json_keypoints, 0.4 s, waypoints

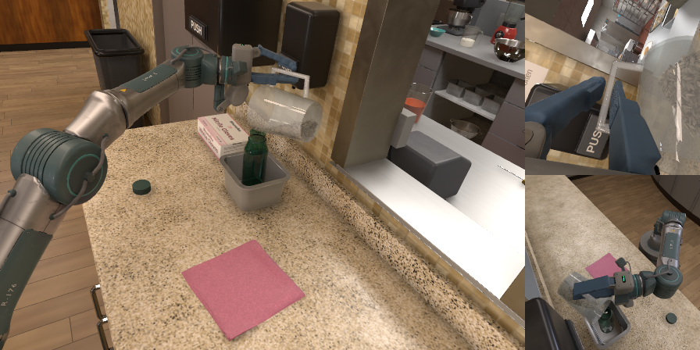R 797 322 373, 91 -42 -2, -8 -12 -99, 13. Camera 304 -372 668, 44 69 -57, 87 -48 9
{"arm": {"points": [688.2, 371.7, 375.2, 798.6, 323.9, 389.2, 796.1, 319.9, 356.5]}}

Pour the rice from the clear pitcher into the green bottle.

{"arm": {"points": [671.1, 361.6, 368.5, 781.0, 316.2, 387.0, 781.8, 314.4, 367.1]}}
